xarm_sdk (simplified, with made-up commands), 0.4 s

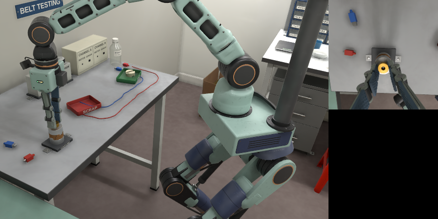R 612 -69 94, 0 1 -100, -46 -89 -1, 24. Base. Camera 576 816 659, -30 -80 -52, -95 31 6
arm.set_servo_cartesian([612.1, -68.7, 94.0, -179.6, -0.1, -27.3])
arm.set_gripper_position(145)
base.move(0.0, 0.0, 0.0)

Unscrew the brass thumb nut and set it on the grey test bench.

arm.set_servo_cartesian([611.0, -69.7, 92.9, -179.6, -0.3, 21.3])
arm.set_gripper_position(114)
base.move(-0.1, 0.0, 0.0)
